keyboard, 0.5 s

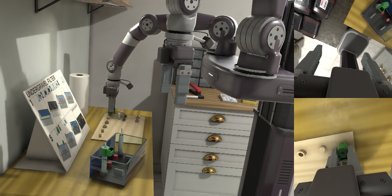R -137 475 1401, -1 100 0, 4 0 100, 23. L 83 186 711, 1 100 0, -27 0 96, 94. Base. Camera 519, 3 28 96, 100 -9 0

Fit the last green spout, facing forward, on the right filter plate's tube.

R> d10 r67 s46 e3 x22
